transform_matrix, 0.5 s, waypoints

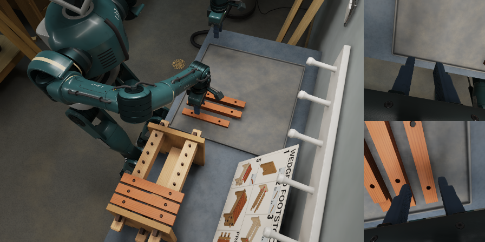R 432 4 900, 0 0 -100, -1 -100 0, 42. L 402 322 997, 0 1 -100, -3 -100 -1, 30. Base. Camera 663 -594 1863, -24 46 -86, 93 37 -7
right matrix: 1.000 -0.009 -0.005 0.432 -0.009 -1.000 -0.003 0.004 -0.004 0.003 -1.000 0.900; gripper: 0.042
left matrix: 1.000 -0.030 -0.001 0.402 -0.029 -1.000 0.011 0.322 -0.001 -0.011 -1.000 0.997; gripper: 0.030
base: 0.000 0.000 0.000

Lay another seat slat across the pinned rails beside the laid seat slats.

right matrix: 1.000 -0.017 -0.001 0.447 -0.017 -1.000 0.007 0.002 -0.001 -0.007 -1.000 0.846
left matrix: 1.000 -0.030 -0.001 0.401 -0.030 -1.000 0.011 0.322 -0.001 -0.011 -1.000 0.997
